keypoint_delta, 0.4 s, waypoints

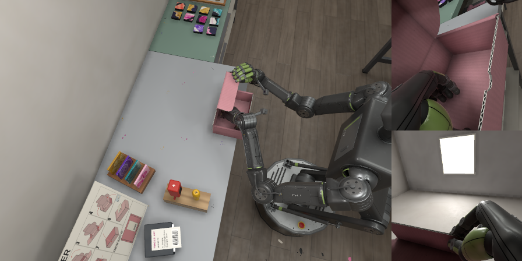R 173 966 704, -84 -18 -51, 24 -97 -6, 0, tips 16 41 124, 21 52 126, 5 53 125, -13 52 122, -28 49 110. L 170 1159 597, 0 100 0, 43 1 -90, 61, tips 14 -9 124, 21 -84 125, 4 -85 125, -13 -85 122, -28 -87 109. Base. Camera 2025, -1 90 43, 100 1 0

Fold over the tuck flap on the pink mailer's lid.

R501471501499542501489541504t501530484i498474488m500492496r501494497l500500500 L499512500500499501504501493t501498500i500500500m500501501r500501500l500500500 B500500500
